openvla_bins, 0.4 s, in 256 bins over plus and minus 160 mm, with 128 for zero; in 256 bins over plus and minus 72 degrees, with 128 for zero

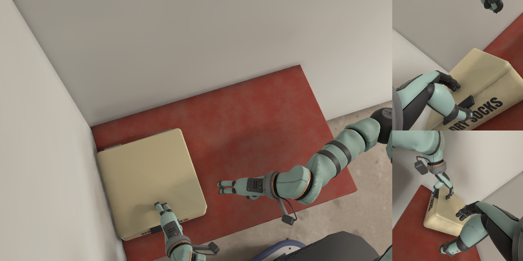R 102 163 1170, -26 29 92, -95 -24 -20, 64, tips 13 1 104, 18 78 105, 3 78 105. L -76 235 1210, -17 5 98, 45 89 3, 52, tips 12 -8 105, 18 -71 105, 3 -74 105. Base. Camera 2106, 1 -34 -94

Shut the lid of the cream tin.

128 128 128 128 128 128 203 128 128 128 128 128 128 128 128 128 137 132 123 128 128 128 81 128 126 128 128 131 128 128 132 128 128 128 128
